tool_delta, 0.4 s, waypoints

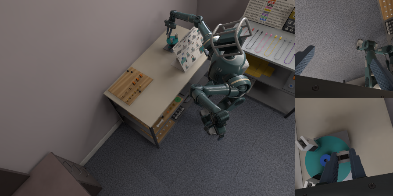R 13 1397 1597, -32 87 -37, -76 0 65, 22. L 253 1170 417, 0 100 0, -21 0 98, 110. Base. Camera 1548, -13 85 50, 99 15 0

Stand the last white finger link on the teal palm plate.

R499500501500501500515 L500501500 B500500500
